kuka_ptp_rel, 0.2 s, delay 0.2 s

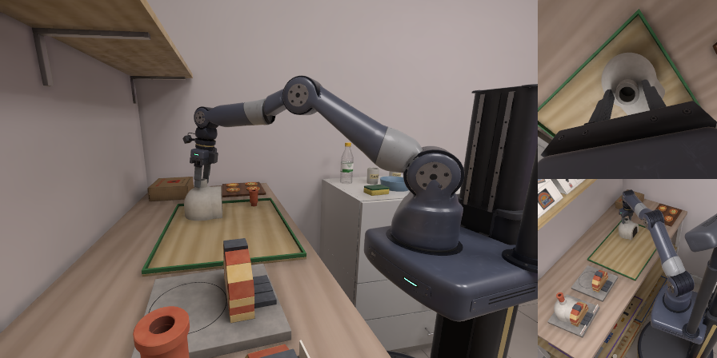R joints 42 64 30 2 77 -14, 573 -456 126, 15 -8 -98, -48 -88 0, 52. Torso joints 516. Base. Camera 592 465 335, -27 -94 -22, -96 28 -1

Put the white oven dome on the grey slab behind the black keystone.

PTP_REL {A1 0.02, A2 0.05, A3 -0.10, A4 0.00, A5 0.12, A6 -0.02}
GRIP(20.1)
